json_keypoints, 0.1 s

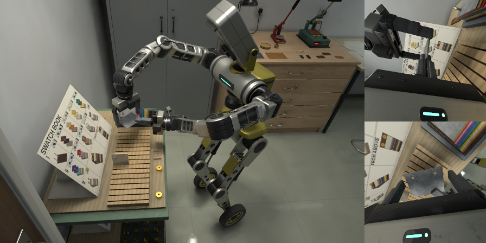R 568 -104 161, 0 0 -100, -93 -37 0, 110. L 533 -72 152, 84 -55 0, 0 0 -100, 2. Base. Camera 801 786 915, -39 -65 -65, -88 47 5
{"right": {"points": [569.0, -103.9, 280.7, 628.9, -80.1, 160.4, 508.0, -128.0, 161.0]}, "left": {"points": [432.3, -6.5, 151.8, 532.8, -72.1, 141.0, 532.8, -72.0, 163.0]}, "base": [0.0, 0.0, 0.000]}

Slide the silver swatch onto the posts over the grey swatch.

{"right": {"points": [568.1, -103.6, 280.6, 612.6, -86.6, 160.7, 524.2, -121.5, 160.6]}, "left": {"points": [432.3, -6.4, 151.9, 532.8, -72.0, 142.0, 532.9, -71.9, 162.0]}}
